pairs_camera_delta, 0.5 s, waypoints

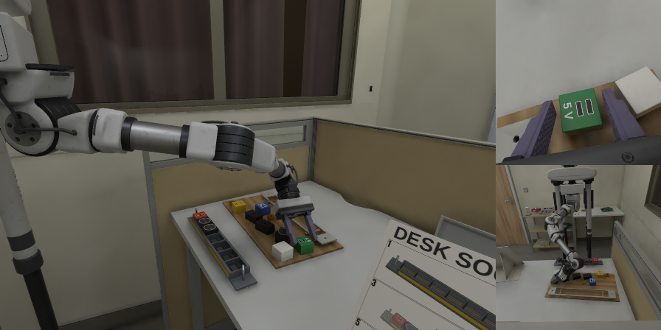R 161 212 781, 23 84 -50, -95 10 -28, 54. Base. Camera 480, -1 -96 -29

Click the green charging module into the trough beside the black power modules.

position x=+1 y=-5 z=-2 grip=-23
